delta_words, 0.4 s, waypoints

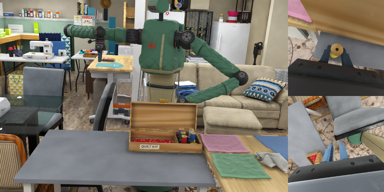R -317 363 2180, 0 100 0, 8 0 100, 20. L 322 788 1931, 2 69 -72, -100 0 -3, 32. Base. Camera 836, 1 28 96, 100 -5 0

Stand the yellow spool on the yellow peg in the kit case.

R right 0 tipaway 0 L right 20 up 40 away 20 cw 1 close 5 B499500500
